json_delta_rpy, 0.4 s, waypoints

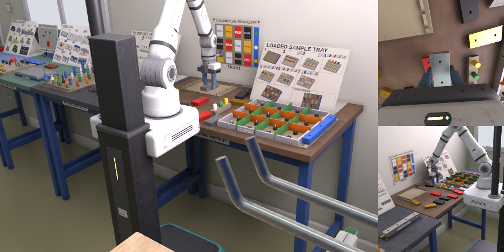R 511 85 88, 0 1 -100, -9 -100 -1, 42. Base. Camera -988 -978 673, 71 58 -40, 61 -79 -6

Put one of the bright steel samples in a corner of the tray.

{"arm": {"position": {"x": 18.6, "y": -145.7, "z": 1.6}, "rotation": {"roll": -0.7, "pitch": -0.5, "yaw": 2.0}, "grip": 0.29}, "base": {"forward": -0.2, "left": 0.0, "turn_left": 0.0}}
